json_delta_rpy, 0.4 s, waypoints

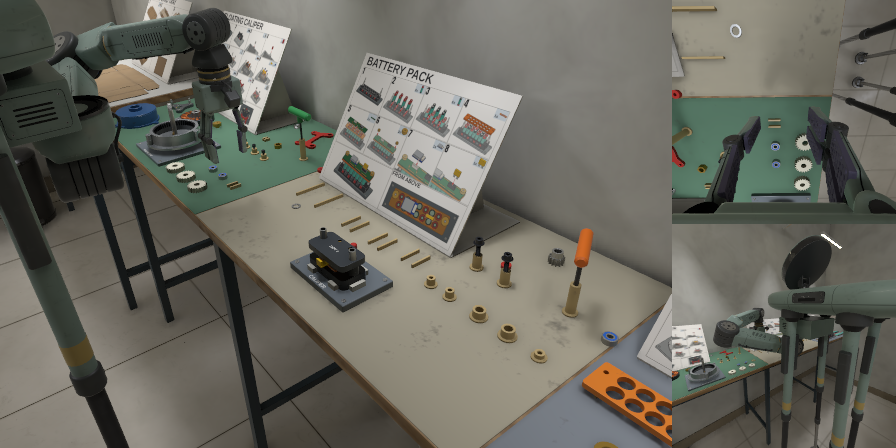R 513 47 118, 0 0 -100, -100 1 0, 60. Base. Camera 95 -982 572, 47 71 -52, 81 -58 -5

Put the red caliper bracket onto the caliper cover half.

{"arm": {"position": {"x": -0.1, "y": 0.3, "z": 0.2}}, "base": {"forward": -0.1, "left": 62.2, "turn_left": -0.1}}
